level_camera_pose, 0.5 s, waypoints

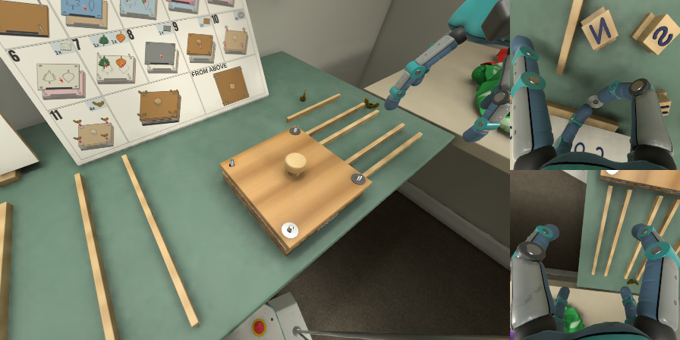R 248 148 243, 1 100 0, 0 0 100, 113, tips 0 -63 124, 64 0 124, 0 64 124, -64 0 124. L -481 254 93, 0 100 0, 24 0 -97, 15, tips 0 14 111, 88 0 116, 0 -14 110, -88 0 115. Base. Head -20 50. Camera 1076, 0 77 64, 100 0 0
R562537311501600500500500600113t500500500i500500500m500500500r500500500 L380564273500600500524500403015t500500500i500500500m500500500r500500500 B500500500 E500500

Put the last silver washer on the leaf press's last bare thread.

R562537311501600500500500600085t500512500i480500499m500481500r521500499 L397541278501600500530500405000t500498498m500505498r508500505
